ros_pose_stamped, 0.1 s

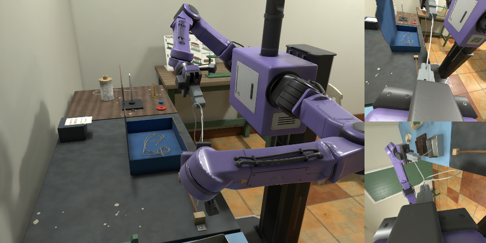R 350 179 311, -10 89 -45, 5 -45 -89, 0. L 393 374 244, -21 -89 -41, -97 22 1, 0. Base. Camera 560 968 626, -18 -89 -42, -98 19 0
right_pose: {position: {x: 0.3504, y: 0.1793, z: 0.3112}, orientation: {x: -0.850, y: -0.049, z: 0.031, w: 0.523}}
right_gripper: {position: 0.0000}
left_pose: {position: {x: 0.3932, y: 0.3738, z: 0.2440}, orientation: {x: 0.524, y: -0.656, z: 0.336, w: 0.427}}
left_gripper: {position: 0.0004}
base: {forward: 0.0000, left: 0.0000, turn_left: 0.000}

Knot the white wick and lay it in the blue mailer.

right_pose: {position: {x: 0.3644, y: 0.1094, z: 0.3033}, orientation: {x: -0.871, y: -0.038, z: 0.020, w: 0.490}}
right_gripper: {position: 0.0003}
left_pose: {position: {x: 0.3965, y: 0.3841, z: 0.2493}, orientation: {x: 0.560, y: -0.639, z: 0.345, w: 0.399}}
left_gripper: {position: 0.0000}
